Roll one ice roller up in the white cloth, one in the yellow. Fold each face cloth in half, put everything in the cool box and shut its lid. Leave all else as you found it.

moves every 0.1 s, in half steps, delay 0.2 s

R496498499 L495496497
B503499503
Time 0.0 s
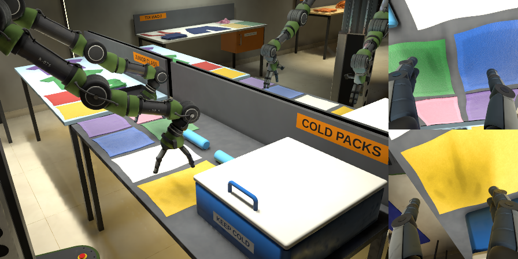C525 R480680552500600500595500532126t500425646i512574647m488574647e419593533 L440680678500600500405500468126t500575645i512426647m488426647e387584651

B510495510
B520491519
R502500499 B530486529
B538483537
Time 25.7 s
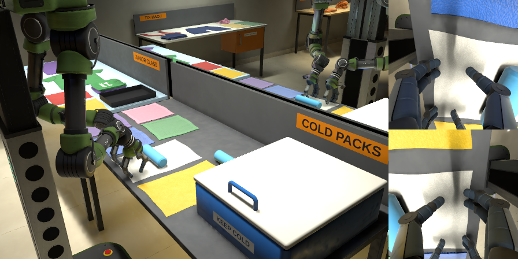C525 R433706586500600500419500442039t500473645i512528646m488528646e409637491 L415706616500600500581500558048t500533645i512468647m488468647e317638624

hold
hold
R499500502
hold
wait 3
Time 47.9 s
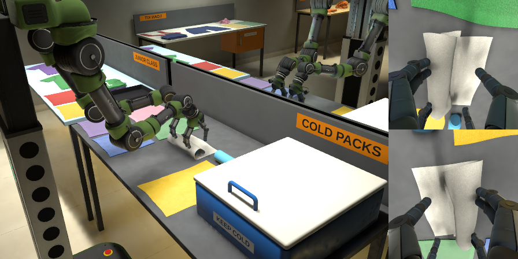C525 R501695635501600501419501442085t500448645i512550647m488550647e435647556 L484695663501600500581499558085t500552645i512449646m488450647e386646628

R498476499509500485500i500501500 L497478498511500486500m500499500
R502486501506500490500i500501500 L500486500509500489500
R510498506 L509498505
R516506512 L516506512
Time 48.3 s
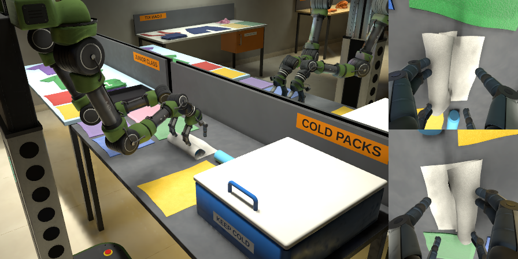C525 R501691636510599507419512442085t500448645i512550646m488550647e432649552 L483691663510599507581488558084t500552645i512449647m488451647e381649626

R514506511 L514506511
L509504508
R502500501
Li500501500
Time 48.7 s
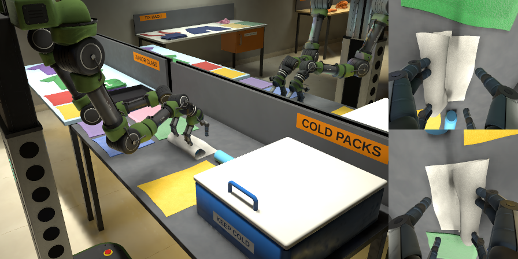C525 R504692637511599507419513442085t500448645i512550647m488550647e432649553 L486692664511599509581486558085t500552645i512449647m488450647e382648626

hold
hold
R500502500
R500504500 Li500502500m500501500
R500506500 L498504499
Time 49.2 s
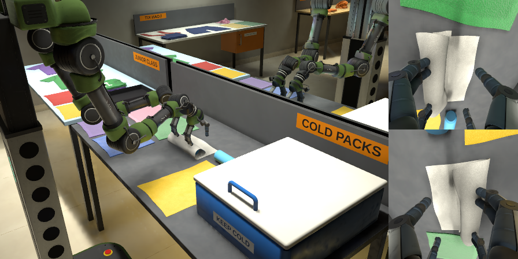C525 R504692637511599508419513442085t500448645i512550646m488550647e433648554 L486692664511599509581486558085t500552645i512449647m488449647e383648626

R500508500
R503506502 L503504502m500501500
R510504506 L510502506
R516504512 L516502512
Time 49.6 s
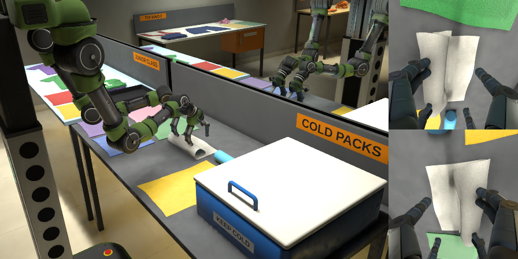C525 R504692637511599507419513442085t500448645i512551646m488551647e433648554 L486692664511599508581486558085t500552645i512449647m488450646e383648626

R520502514i500499501 L520502514i500502500
R521504515i500498501 L521504515
R521504515m500498500 L521504515m500501501
R521504515i500497501 L521506515
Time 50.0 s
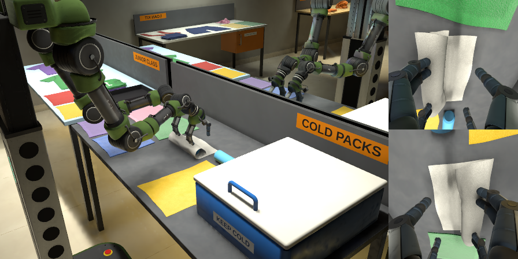C525 R506692639511599507419513442086t500448645i512552646m488552646e435647556 L488691666511599508581486558085t500552645i512450646m488450646e385647627

R520506514 L520506517
R520506514m500499501 L519504516
R518504513 L517504515i500499500
R518504513 L517504515m500498500
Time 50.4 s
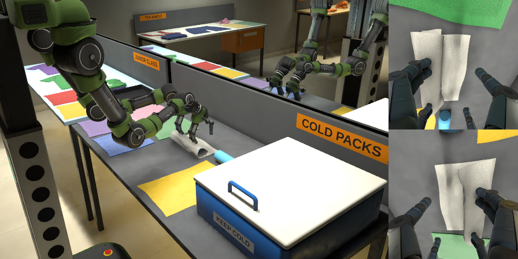C525 R510691642510599507419512442084t500448645i512549647m488550646e438645559 L492691668511599508581487558083t500552645i512451646m488452646e389645629

R518504513 L519504516
R520506514 L519504516i500498500
R520506514i500501500 L517504515m500497500
R518506513 L518504513
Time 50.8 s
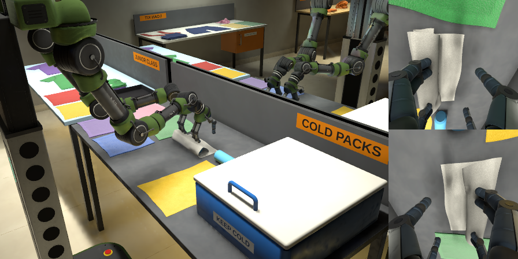C525 R513691644510599507419513442084t500448645i512549647m488549647e440644561 L495691671511599508581486558083t500552645i512451646m488452647e392643630

R518504513m500501500 L516506512
R514502508i500502500 L514502511i500498500
R509500505m500502499
Li500499500
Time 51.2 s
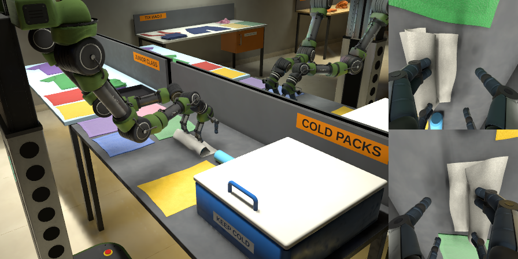C525 R516692646511599507419513442083t500448645i512549647m488549647e442642564 L498692673511599509581486558084t500552645i512450646m488450647e395641631

Rm500501500 Li500501500m500501500
Li500501500m500501500
R498498499
hold
R495490497504500498500 L495492497501500498500
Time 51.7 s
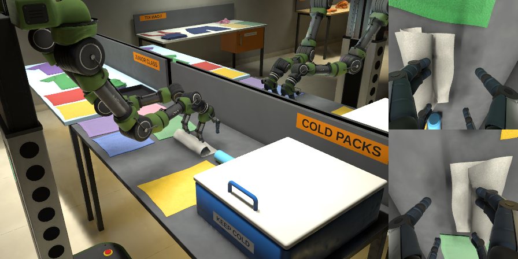C525 R517693647511599508419513442085t500448645i512550647m488551647e443641565 L499692674511599509581486558085t500552645i512450646m488450647e396641632

R492478493505500496500 L492480493502500497500
R486472489506500494500 L487474490503500495500
R480472486 L482472487503500495500
R474482482502500497500 L475482483
R469492477 L471492478
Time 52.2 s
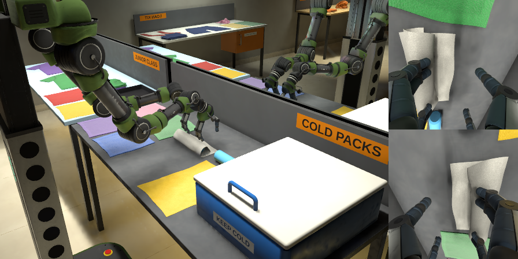C525 R516690646513599510420516443085t500448645i512550647m488550647e442642563 L498690673513599510580484557085t500552645i512450646m488450647e395642631

R473504479 L473506479
R477514484 L479514485
R485514491 L487516490
R491510495
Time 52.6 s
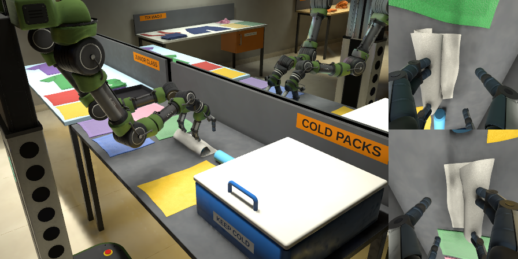C525 R512689643514598510420518443085t500448645i512550647m488550647e438645559 L494689670514598510580482557085t500552645i512450646m488450647e390644629

hold
L497500498
hold
hold
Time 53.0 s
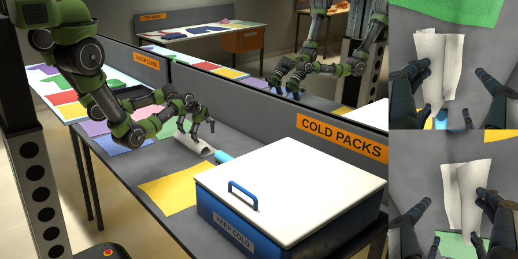C525 R511690642514598510420518443085t500448645i512550647m488550647e437646558 L494691670514598510580483557085t500552645i512450646m488450646e389645629

R498500499 L498500499
R498502499 L498502499
R500504500 L500504500
R500506500
R503506502i500500499 L501504503
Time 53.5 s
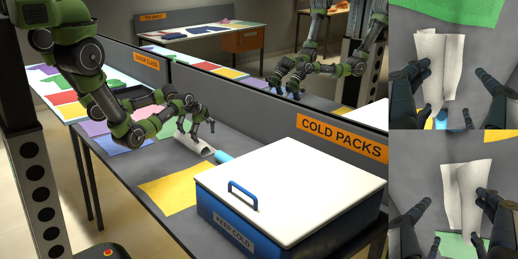C525 R511691642514598510420518443085t500448645i512551647m488550647e437646558 L493691670514598510580483557085t500552645i512450646m488450646e389645629

R509504505 L508502507
R514500511i500499500 L514502511
R520500514m500499500 L520500514
R523500516i500498500 L522500518
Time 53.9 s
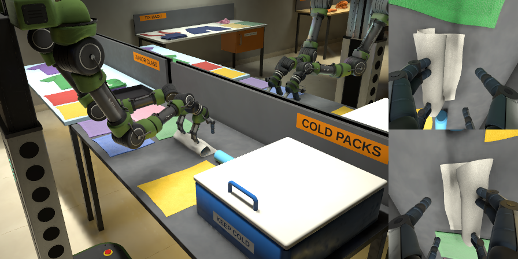C525 R511691643514598510420517443086t500448645i512551646m488551647e437646558 L494691670514599510580483557084t500552645i512450646m488450646e389645629

R523502516 L522502518
R523502516m500499500 L522500518
R521502515 L521500515m500499501
R521500515i500500501 L521500515
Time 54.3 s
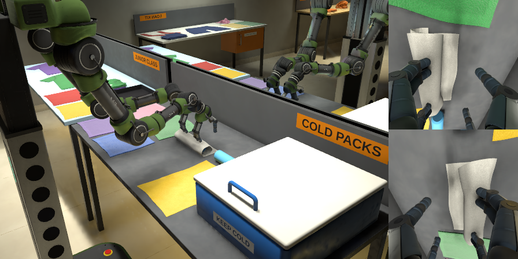C525 R515691645514599510420517443085t500448645i512550646m488550646e440644561 L497691672513599510580483557084t500552645i512450646m488450646e393643631

R521500515 L521500515
R521500515 L521500515
R521502515m500501500 L521502515
R521502515 L521502515
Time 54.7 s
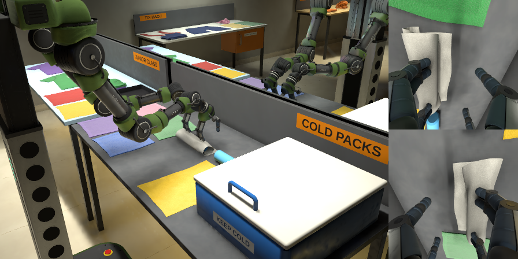C525 R519691648514599510420517443084t500448645i512549647m488549646e443641564 L501691675514599510580483557085t500552645i512450646m488450647e397640632

R520502514i500501500 L521502515
R520502514 L521504515m500500499
R520502514 L519506516
R518504513 L516510512
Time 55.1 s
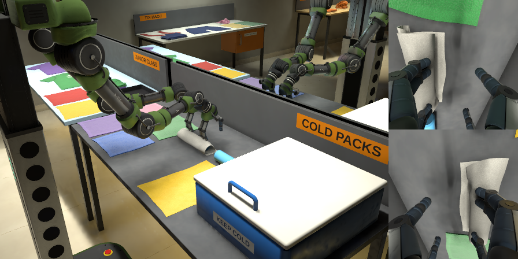C525 R522692651514599510420517443084t500448645i512549647m488550646e446639567 L505692678514599510580483557085t500552645i512450646m488449647e400638634

L511506509
hold
hold
hold
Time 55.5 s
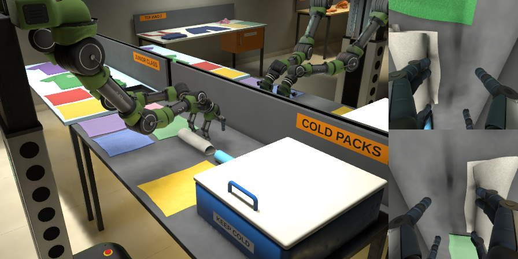C525 R525693653514598510420517443085t500448645i512550647m488550646e448636570 L508693680514599510580483557085t500552645i512450646m488450646e404635636

R491488492 L491484495
R484478488 L484474488
R475472480 L474468482
R466474475 L466472475498500499500
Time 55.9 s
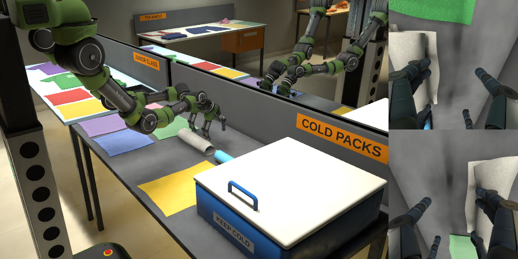C525 R525692653514598510420518443085t500448645i512550647m488550646e448636570 L508693680514598510580483557085t500552645i512450646m488449646e404635636

R459484471 L459482471
R457494470 L457492470
R464510474 L463508476500500500500
R475520480 L472520481
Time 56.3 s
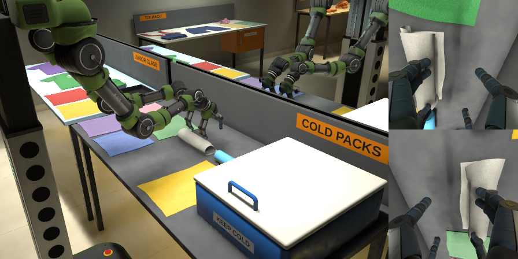C525 R521689649514598511420518443085t500448645i512550647m488550646e445640566 L503689677515598510580482557085t500552645i512450646m488449646e399639633

R486520489 L484520488
L492512493
hold
hold
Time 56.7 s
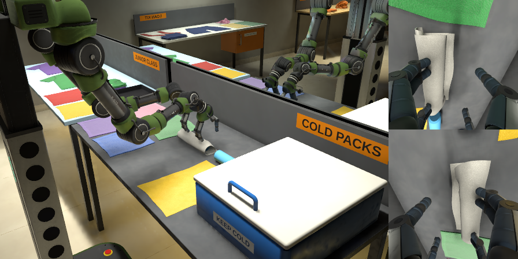C525 R516691646514598510420518443085t500448645i512550647m488550646e441643562 L499691674515598510580482557085t500552645i512450646m488449646e394642631

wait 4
R497498498 L497498498
hold
hold
hold
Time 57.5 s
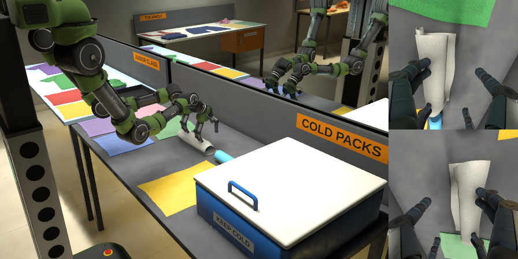C525 R516692646514598510420517443085t500448645i512550647m488550646e441643562 L498691673515598510580482557085t500552645i512450646m488450646e393642631

hold
L498500499
R500502500 L500502500
R500504500 L500504500
R500506500 L500506500
R505506503 L503506502
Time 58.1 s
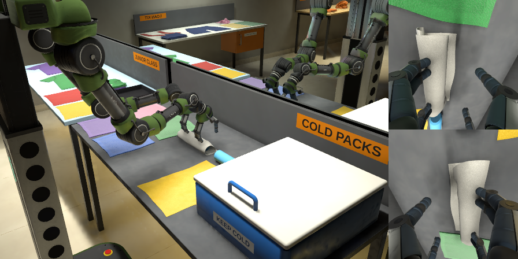C525 R516692646514598510420517443085t500448645i512550647m488550646e440643562 L498692673515598510580482557085t500552645i512450646m488450646e393643631

R514502508 L511504509
R520500514 L520500514m500501501
R525498517 L526498518
R528498519i500499500 L527500521i500501501
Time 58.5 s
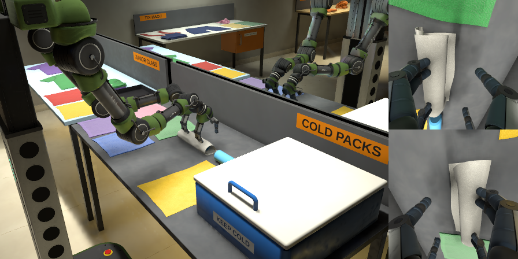C525 R517692646514598510420517443085t500448645i512551647m488551646e441643562 L499692673514599510580483557085t500552645i512449646m488449646e394642631

R528500519 L527500521
R528500519i500498500m500499500 L527500521i500502501
R525500520 L527500521m500503501
R525502520m500498501 L527502521i500503501
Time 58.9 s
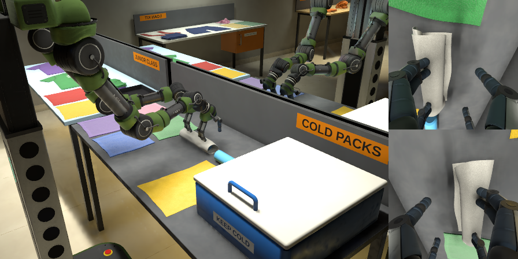C525 R521692649514599510420517443086t500448645i512552646m488551646e445640566 L503691676514599509580483557086t500552645i512448646m488448647e399639633

R525504520 L525502520
R526504518 L525502520m500501500
R525504517 L525502520
R525504517 L525504520
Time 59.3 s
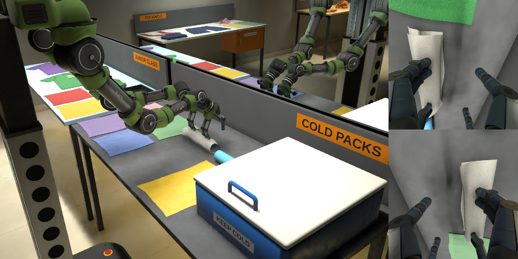C525 R525691653513599510420517443084t500448645i512549646m488550646e449636570 L508691680514599509580483557084t500552645i512451647m488451647e404635636

R523506516 L524502519i500499500
R523504516m500502500 L524502519i500499499m500499499
R521504515i500502500 L523502516i500498499
R519502511 L518502513
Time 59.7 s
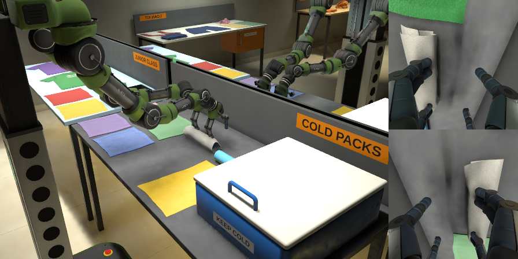C525 R530691656513599510420517443083t500448645i512549646m488548647e452632574 L512692683514599510580483557083t500552645i512452647m488451647e409631638

Lm500499500
R505496503
hold
hold
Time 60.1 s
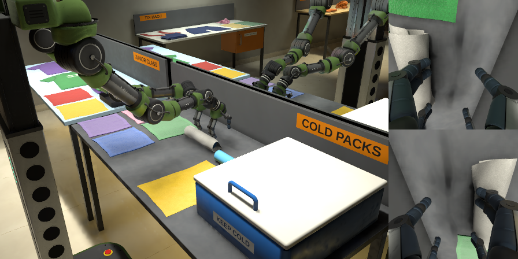C525 R533692658514599510420517443085t500448645i512550647m488550647e455628576 L515692685514598510580483557084t500552645i512450646m488450646e412627640

L498498499
hold
hold
R497490498t500501500i500499500 L493476500t500495500i500505500m500505500
R497480498t500505500i500496500m500497500 L487456499499500502500t500487500i500512500m500512500
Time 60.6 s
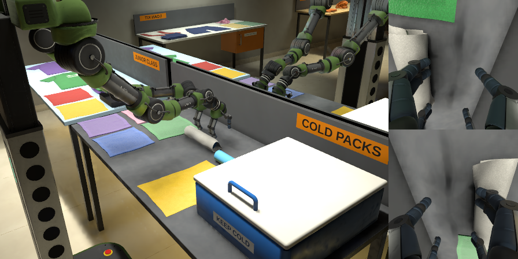C525 R533692658514598510420517443085t500448645i512550647m488550647e456628577 L516692685515598510580482557085t500552645i512450646m488450646e413626640

R494472499t500501500i500499500m500500499 L477444500t500487500i500512500m500512500
R492466498m500499500 L466446498498500503500t500488500i500512500m500512500
R489466498499500502500t500499500 L453456497497500505500t500488500i500512500m500512500
R488466497 L438466495497498505500t500488500i500512500m500512500
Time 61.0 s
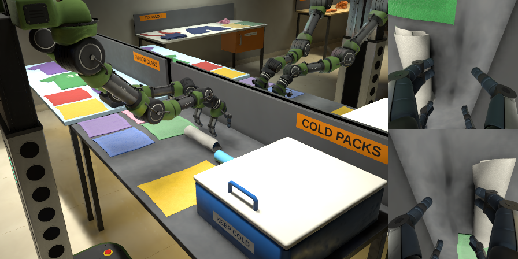C525 R533690658514598510420518443080t500451645i512548646m488549647e455628576 L514688685514599510580483557066t500542645i512458646m488459646e411628640

R485472498 L419474496497496505500t500499500i500501500m500501500
R482478499496500502500 L402480493497494505500t500493499i500506499m500506499
R478484498 L385482490496494507500t500497500i500503500m500503500
R472486500498500503500 L374486485494492506500t500493499i500505499m500505499
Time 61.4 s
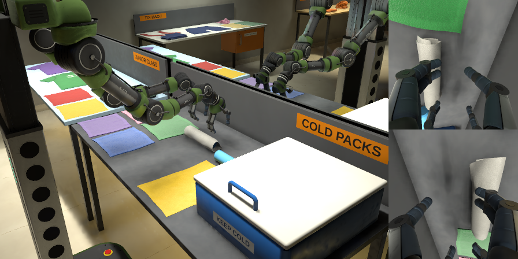C525 R532685658513599510420517443082t500450645i512549647m488549647e454629576 L506682685512599508580485558043t500530645i512470647m488470647e404634638

R463488499497500505500 L370490481494492506500t500485496i500512498m500512498
R456490500497500505500 L370494476494492506500t500498500i500501500m500501500
R450492498497500505500 L372496473497492505500t500492498i500507499m500507499
R448492497497500505500 L375498472497492505500t500507502i500497501m500497501
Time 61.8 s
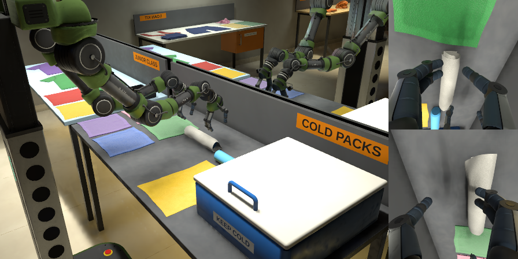C525 R528683658512599508420515442082t500450645i512549647m488549647e452631576 L487679683509599506578489562032t500524644i512475646m488475646e390643635

R445492498497500505500 L376498470497492505500t500506502i500498501
R445494498494500506500 L378500470496494507500
R446496496494500506500 L379500468496494507500m500498501
R451498496494500506500 L382500464496494507500
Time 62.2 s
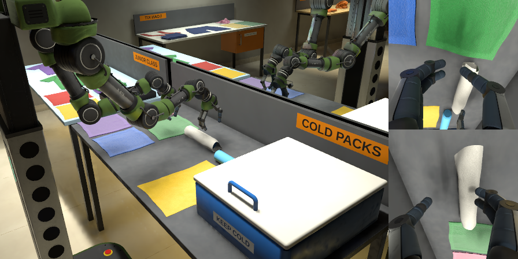C525 R520682658509599507419511442082t500450645i512549647m488549647e449633575 L467679679507600505575492565029t500523644i512477646m488477646e375650629

R452500495497500505500 L383500463497492505500
R455500494497500505500 L385500462497492505500
R457502493497500505500 L390500462498492503500
R459504494497500505500 L395498461498494503500
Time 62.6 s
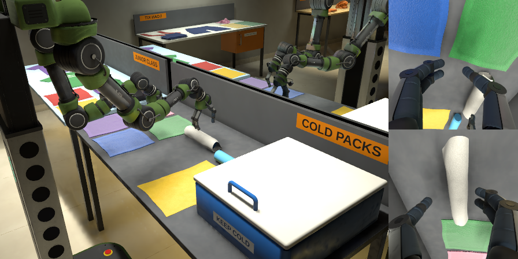C525 R512682658506600504419507442082t500450645i512549647m488549647e445635574 L448679674504600503573495568034t500526646i512475646m488475647e361654623

R461506495497500505500 L400498461498494503500
R464506495497500505500 L406498463498494503500
R466506494 L413500462498494503500
R469506493498500503500 L421500465498494503500
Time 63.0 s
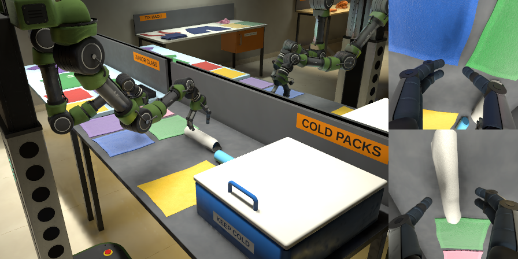C525 R505682657503600502419504442082t500450645i512549647m488549647e443637573 L431679668502600502571497571034t500526646i512475646m488475647e346654615

R472506493498500503500 L429500467
R475506495 L438498470498496503500
L457498479
R490500497
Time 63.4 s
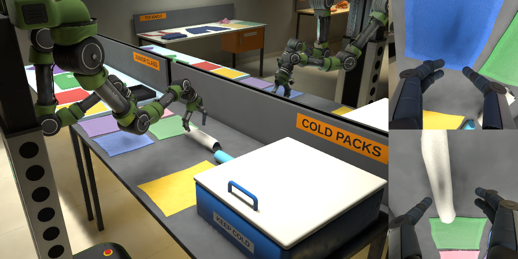C525 R500683656501600501419502442082t500450645i512549647m488549647e441638572 L418679663501600501568499573034t500526646i512475646m488475647e335653608

L491500495
hold
hold
hold
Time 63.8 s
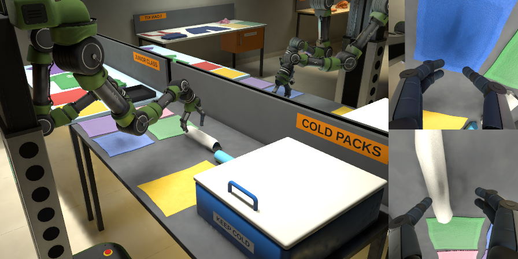C525 R498684656501600500419501442082t500450645i512549647m488549647e440639571 L412679660500600500568500574034t500526646i512475646m488475647e330652605

hold
B500494500
B500483501
B500469501
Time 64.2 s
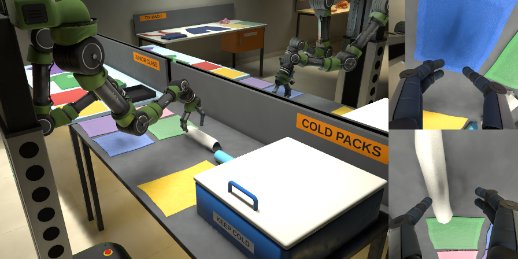C525 R498684656501600500419501442082t500450645i512549647m488549647e440639571 L412679660500600500568500574034t500526646i512475646m488475647e330652605

B500458501
B500448502
B501440502
B501434502
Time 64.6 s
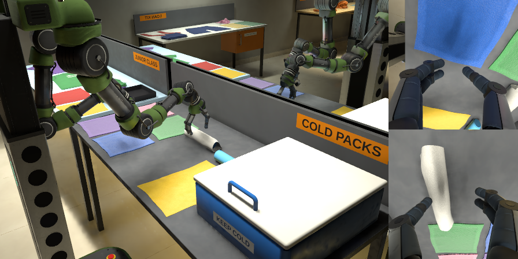C525 R505684646501600500419501442082t500450645i512549647m488549647e446639562 L420679650500600500567500574034t500526646i512475646m488475647e336652597

B500432502
B500432503
B500434503
R498498499 B501439502
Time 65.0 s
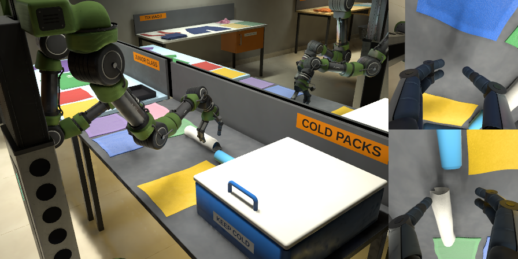C525 R521684624501600500419501441082t500450645i512549647m488549647e461639542 L435679628500600500567500574034t500526646i512475646m488475647e351652575

B500446502
B500455501
B500466501
B501479501
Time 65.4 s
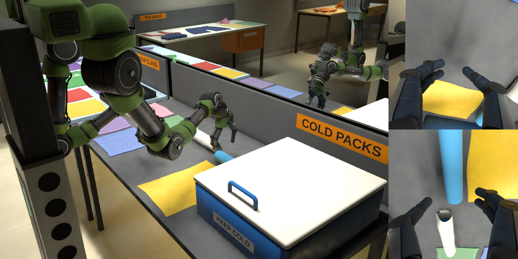C525 R535684605500600501420501441082t500450645i512549647m488549647e476639522 L449679608500600501566500575034t500526646i512475646m488475647e366652554

hold
hold
hold
hold
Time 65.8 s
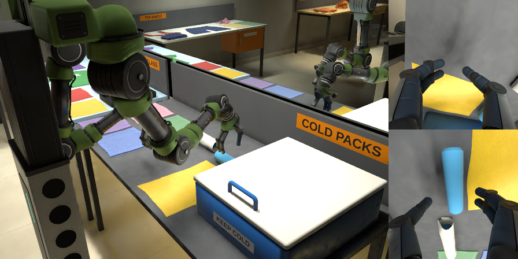C525 R539684599500600501420501440082t500450645i512549647m488549647e482639514 L453679602500600501566500575034t500526646i512475646m488475647e372652546

hold
hold
hold
hold
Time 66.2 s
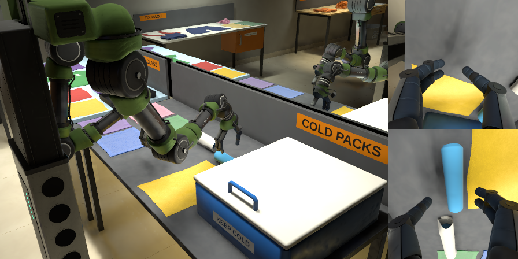C525 R538684600501600500420501440082t500450645i512549647m488549647e482639515 L453679603500600500566500575034t500526646i512475646m488475647e372652547

hold
R498510499
R499522494
R500536493
